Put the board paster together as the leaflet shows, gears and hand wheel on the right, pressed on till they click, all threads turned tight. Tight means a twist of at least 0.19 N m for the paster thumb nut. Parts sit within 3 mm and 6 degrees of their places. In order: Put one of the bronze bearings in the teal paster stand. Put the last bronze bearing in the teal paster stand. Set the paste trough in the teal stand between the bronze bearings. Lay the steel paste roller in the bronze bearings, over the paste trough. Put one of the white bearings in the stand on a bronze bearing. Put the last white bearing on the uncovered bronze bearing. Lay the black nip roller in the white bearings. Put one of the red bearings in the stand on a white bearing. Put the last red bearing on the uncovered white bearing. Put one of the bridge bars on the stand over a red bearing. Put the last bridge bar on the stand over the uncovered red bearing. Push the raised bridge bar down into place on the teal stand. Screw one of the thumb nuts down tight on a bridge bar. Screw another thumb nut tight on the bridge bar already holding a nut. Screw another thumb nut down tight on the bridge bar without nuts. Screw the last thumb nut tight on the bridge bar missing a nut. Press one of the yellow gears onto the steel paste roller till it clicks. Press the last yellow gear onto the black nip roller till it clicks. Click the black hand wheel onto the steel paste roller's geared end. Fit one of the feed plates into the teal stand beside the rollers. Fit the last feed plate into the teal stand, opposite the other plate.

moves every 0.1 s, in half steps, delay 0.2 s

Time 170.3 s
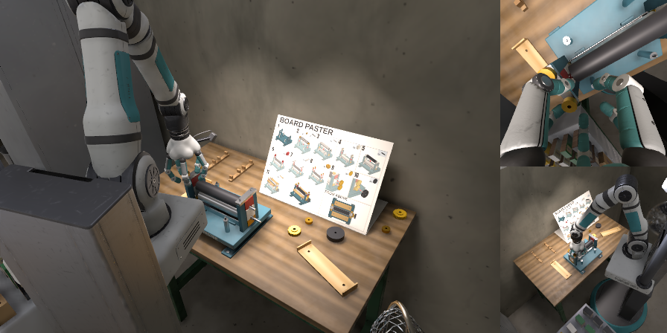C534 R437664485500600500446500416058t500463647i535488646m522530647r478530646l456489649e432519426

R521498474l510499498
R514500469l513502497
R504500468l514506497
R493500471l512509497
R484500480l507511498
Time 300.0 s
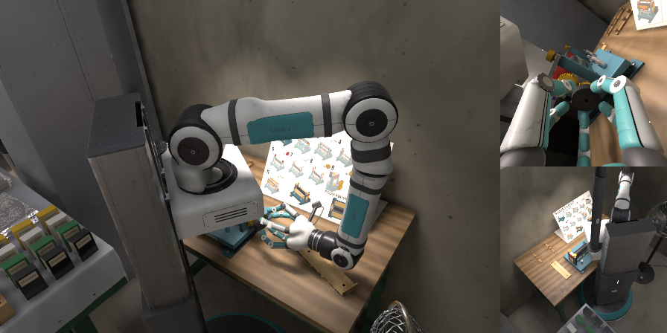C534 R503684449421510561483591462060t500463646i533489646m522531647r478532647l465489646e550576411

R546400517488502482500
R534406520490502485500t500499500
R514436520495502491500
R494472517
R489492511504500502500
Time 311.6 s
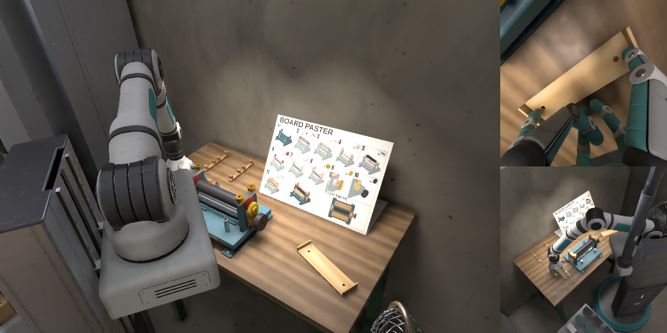C534 R418702524500600500421500561028t500528600i588474644m511515647r489515646l413475645e429562455

R502404498
R500404498
R504404496500502500500
R511406493500508500500
R526412487500520500500
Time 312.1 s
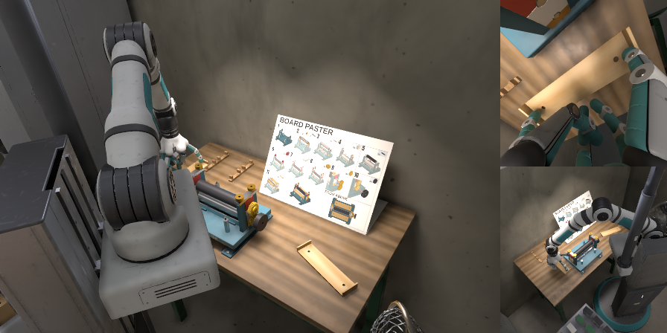C534 R418680523500600500421500561028t500528600i588474644m511515647r489515646l413475645e430548448

R543422479498534502500
R562440471498548502500
R575456462500558500500
R579466461500562498500
R581468459498564500500
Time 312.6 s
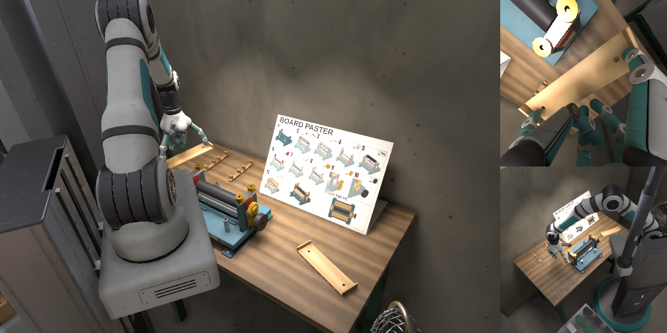C534 R427658519499600500439500579028t500528600i588474644m511515647r489515646l413475645e436533438

R581470459498564500500
R579468459500564500500
R579468459500564500500
R581468459498564500500
R579472461498564498500
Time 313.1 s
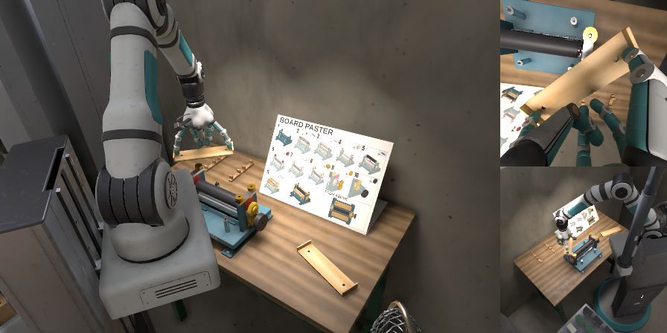C534 R450649508499600500497499600028t500528600i588474644m511515647r489515646l413475645e445524427

R577482463500562498500
R564516467500552500500
R549552473498538500500
R528578485498522498500
R509588493500508498500
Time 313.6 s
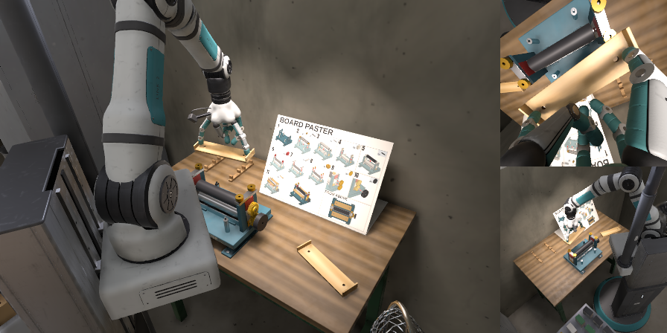C534 R472647498499600500555500583028t500528600i588474644m511515647r489515646l413475645e455521422

R500590496
R498586496
R498566496502500500500
R498542498
R500522498
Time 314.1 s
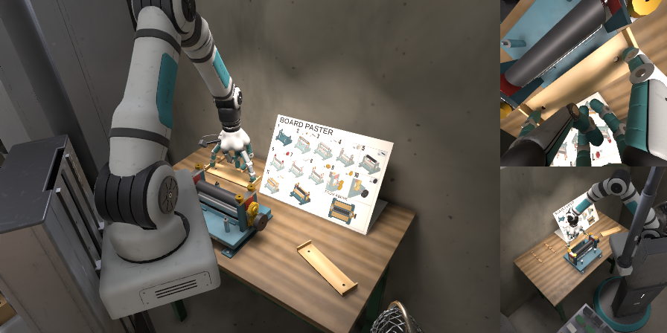C534 R475670497500600500561500579028t500528600i588474644m511515647r489515646l413475645e458530432

R500508498
R498502498
hold
hold
hold
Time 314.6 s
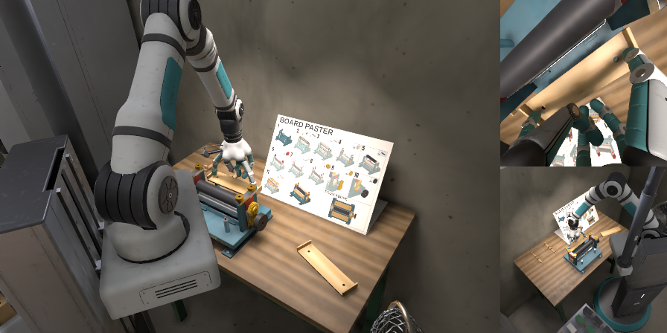C534 R475677497500600500561500579028t500528600i588474644m511515647r489515646l413475645e459533436

hold
R497500494
R495502489500502500500
R493506489
R495508493
R496510496
R498510496
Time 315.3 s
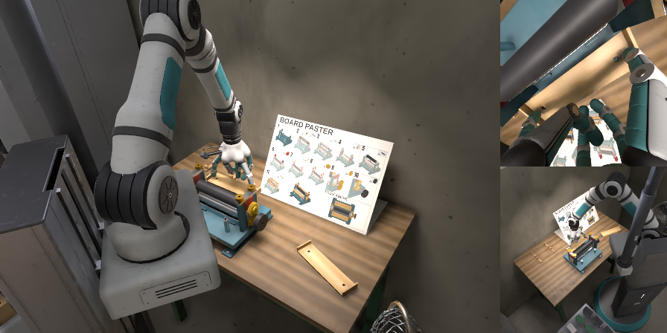C534 R474678495500600500562500579028t500528600i588474644m511515647r489515646l413475645e458534436

hold
R500500498
hold
hold
R498502498
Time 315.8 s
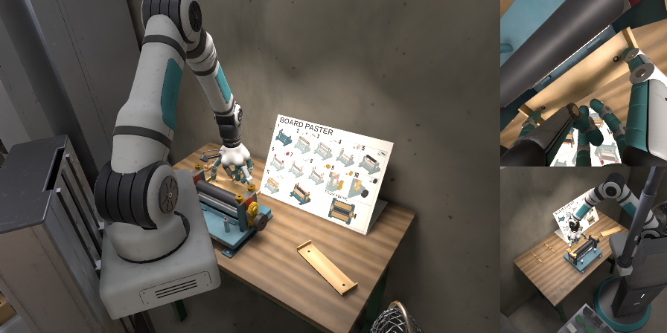C534 R474680495500600500562500579028t500528600i588474644m511515647r489515646l413475645e459535437

R498506498
R500506498
hold
hold
hold
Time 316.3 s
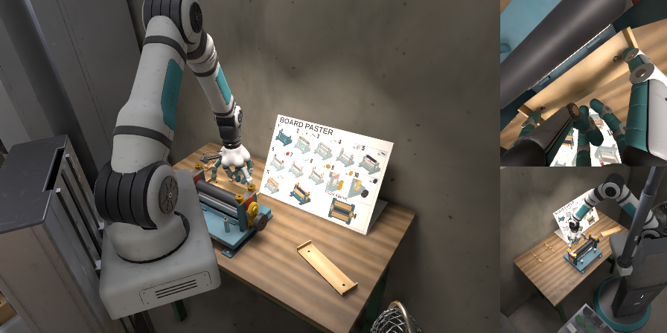C534 R474681495500600500562500579028t500528600i588474644m511515647r489515646l413475645e459535437

Ri489498504l509498502
Ri482497505l514496503
R498498498500500500500i478496505l518495504
R498498498i490500503l506499502
Ri493504502l502503501
Ri499508501l496508500
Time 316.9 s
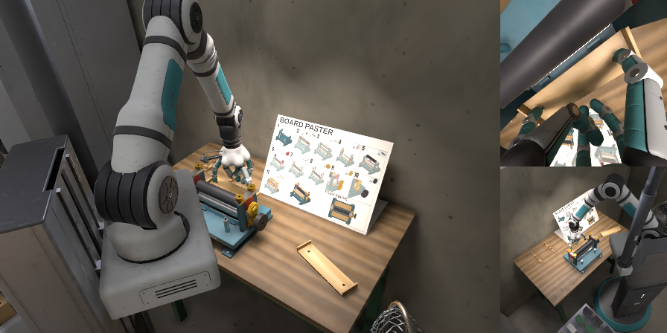C534 R473681495500600500562500579028t500528600i577470648m511515647r489515646l423470647e459535437

Ri503510500l493510499
Ri507511499l492510499
Ri508509498l495503499
Ri505500498l501496500
Ri500494500l504493500
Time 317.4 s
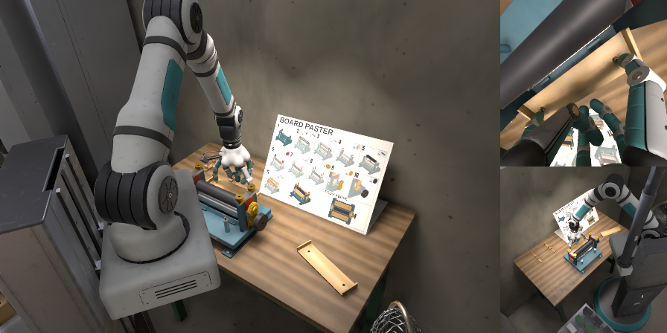C534 R473681495499600500562500579028t500528600i583481647m511515647r489515646l414481646e459535437

Ri497492501
Ri496494501l502497500
hold
R500484498i497498500
R500458498i497498500
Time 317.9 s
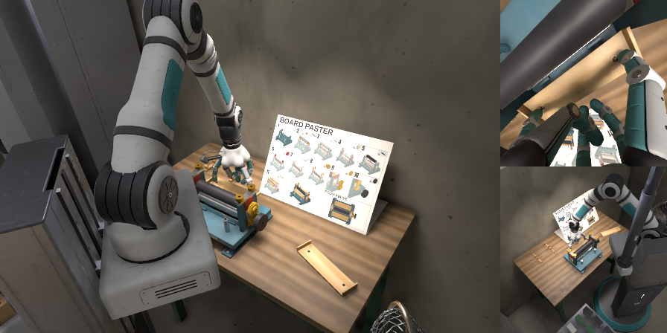C534 R473681495500600500562500579028t500528600i583474647m511515647r489515646l418474646e459535438

R520444484500502500500
R556448464500506500500i501500500
R588460450500510500500
R605474442500512500500i501501500
R610484438500512500500
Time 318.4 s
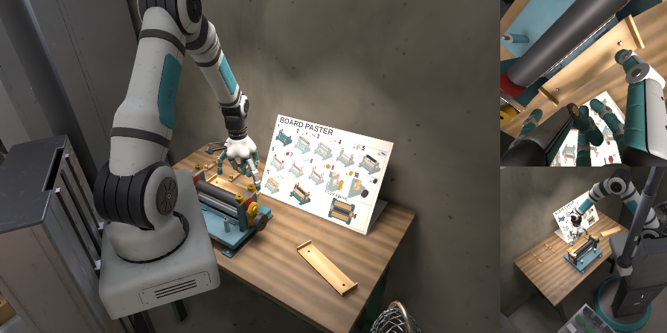C534 R485670489500600500565500576028t500528600i581473647m511515647r489515646l418474646e463528428

R606490434498512500500
R601494427498514498500
R596502418500514498500
R589512412500512498500
R579520404500512498500
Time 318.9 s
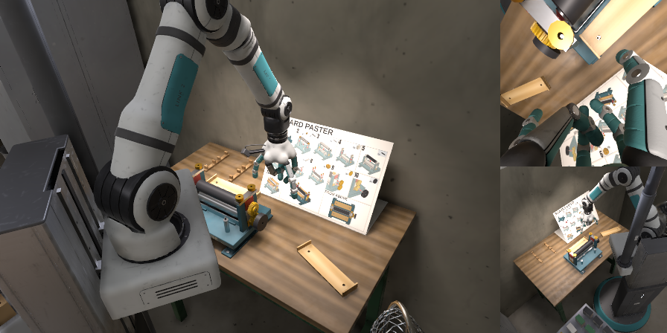C534 R512668472500600500573500568028t500528600i581473647m511515647r489515646l418474646e474526420

R570530399498512500500
R562536396498512500500
R556540396500512498500
R553542393500512498500
R547550403498512498500
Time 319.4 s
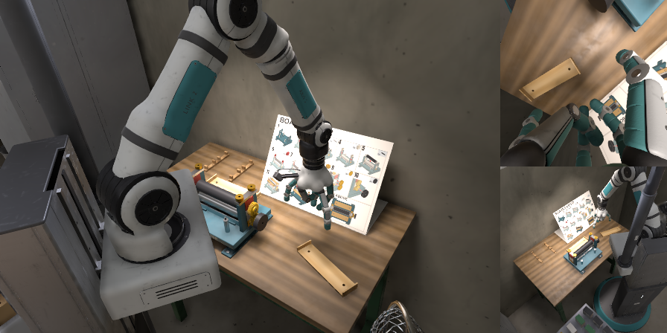C534 R534677443499600500581500558028t500528600i581473647m511515647r489515646l418474646e490528409

R537564420498510498500
R524564448
R511548477
R501530494
R498514500
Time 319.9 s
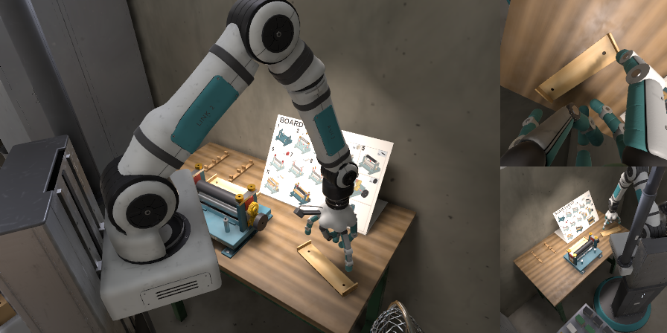C534 R543692425500600500585500553028t500528600i581473647m511515647r489515646l418474646e504538404

R498504500
hold
R498500498
hold
hold
hold
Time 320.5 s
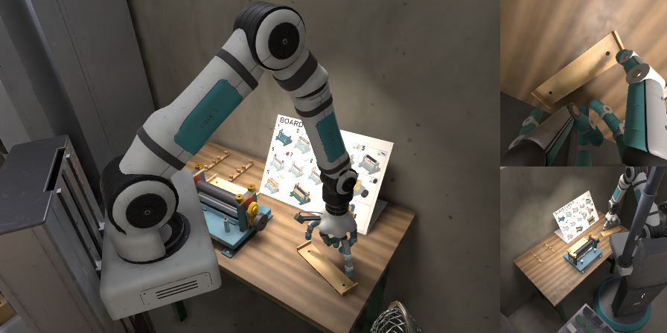C534 R543695425500600500585500553028t500528600i581473647m511515647r489515646l418474646e505540405

hold
hold
R498498498
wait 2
R496514498500502500500
R496532500
R498540500500502500500
R498540498
R498530498
R498518498
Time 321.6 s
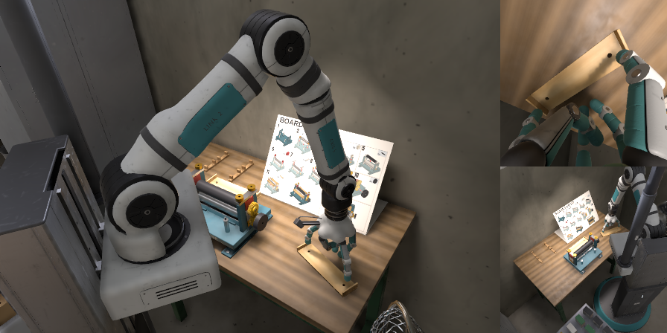C534 R543701425500600499586500551028t500528600i581473647m511515647r489515646l418474646e507544407

R498508498
hold
hold
Ri507498498l492497498
Ri513496495l487496495
Ri513496494l487496494
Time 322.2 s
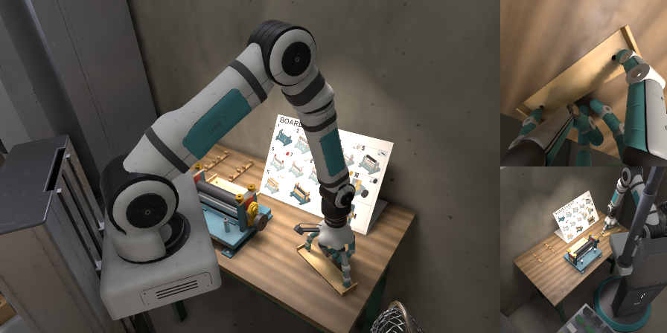C534 R543706425500600499586500551028t500528600i581473647m511515647r489515646l418474646e510548408

Ri513496494l489496494
Ri518496490l482495490
Ri519498490l482497490
Ri519500489l481500489
Ri520502489l480503489
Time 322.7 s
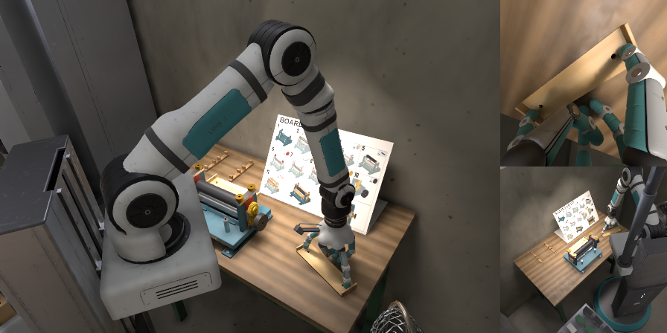C534 R543706425500600499586500551028t500528600i588469645m511515647r489515646l412469645e510548408

Ri520503489l479504489
Ri520503489l479504489
hold
hold
R500474498
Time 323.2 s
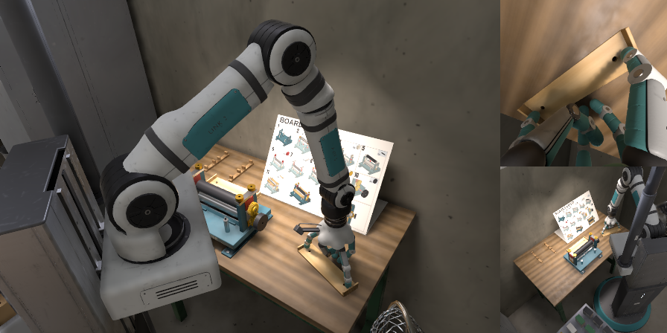C534 R543706425500600499586500551028t500528600i587475645m511515647r489515646l412475645e510548408

R496448500502496500500
R479434506502480500500
R462432512500464500500
R448438516498448500500
R441444519500440500500
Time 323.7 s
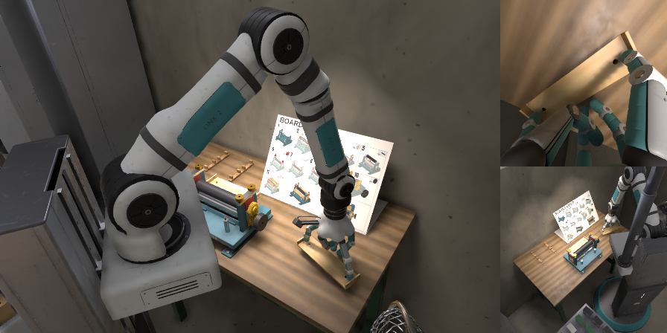C534 R540695426500600500580500560028t500528600i586477645m511515647r489515646l411477645e502537406

R439448519500438500500
R439448519500438502500
R439448519500436502500
R437448519500436500500
R437448521500438500500
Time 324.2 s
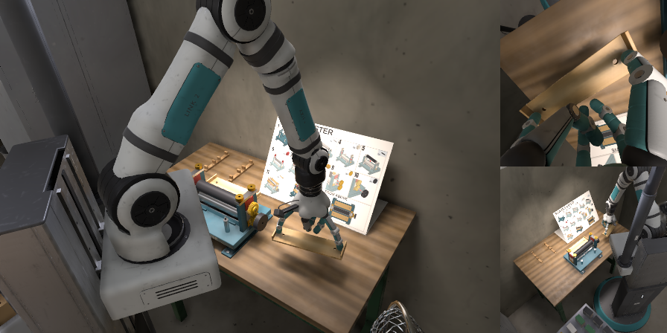C534 R525681432500600500540500592028t500528600i586477645m511515647r489515646l411477645e489527406

R439448521500438502500
R439448519500438502500
R439448519502438502500
R437450519500436502500
R437454519500436500500
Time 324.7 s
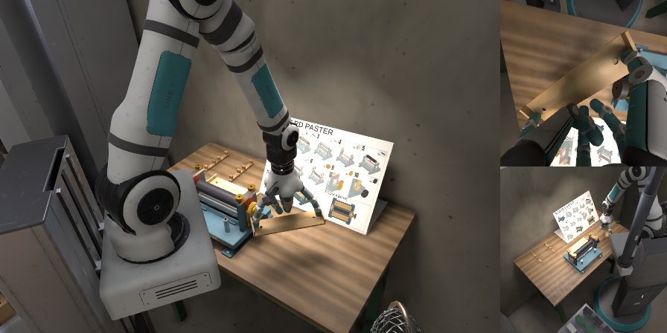C534 R507666438500600500474500596028t500528600i586477645m511515647r489515646l411477645e469514401

R439458521500438500500
R439464519500438502500
R439470519500438502500
R439474519502438502500
R439476519502438502500
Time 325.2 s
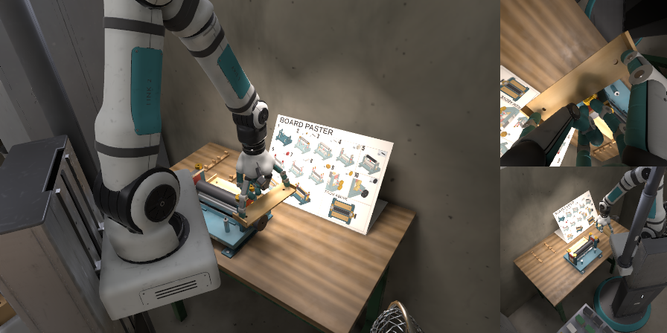C534 R491655444501600499427501568028t500528600i586477645m511515647r489515646l411477645e458509395

R439478521500438500500
R439478521500436500500
R439478519500436502500
R439480519500438502500
R439480521502438502500
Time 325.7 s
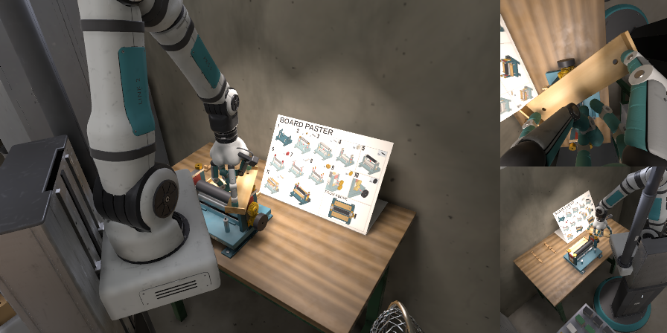C534 R472648451501600500400501507028t500528600i586477645m511515647r489515646l411477645e448507390

R439480519502438502500
R439480519500438500500
R441484521500438500500
R441494519500440502500
R452528515500450502500
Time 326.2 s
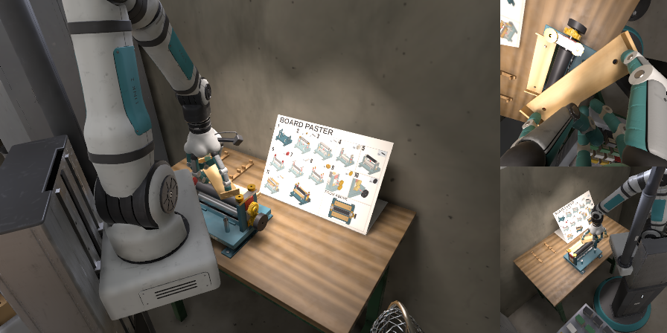C534 R457644456501600500411501454028t500528600i586477645m511515647r489515646l411477645e445506387

R464562512502462502500
R481582506502478502500
R494588499
R500590498
R502584498
